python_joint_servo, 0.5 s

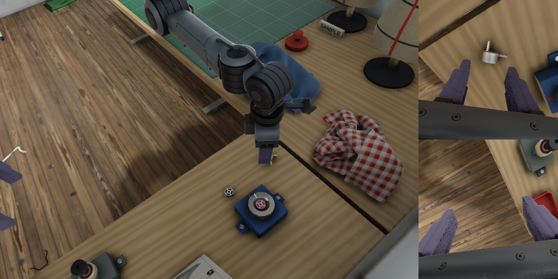R joints 80 13 -101 71 -63 2 -141, 535 -8 955, -1 23 -97, 95 31 7, 94. L joints 3 3 35 90 8 -94 -136, 373 495 829, 0 0 -100, 100 -6 0, 50. Torso joints 537. Base. Camera 772 414 1408, -60 -7 -79, 1 100 -10
right.servo_j([1.392, 0.224, -1.762, 1.237, -1.103, 0.040, -2.456])
right.gripper.move(0.094)
left.servo_j([0.049, 0.046, 0.605, 1.573, 0.139, -1.641, -2.379])
left.gripper.move(0.050)
torso.move(0.537)
base.move(0.000, 0.000, 0.000)

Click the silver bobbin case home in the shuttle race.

left.servo_j([0.058, 0.041, 0.616, 1.497, 0.126, -1.569, -2.378])
left.gripper.move(0.035)
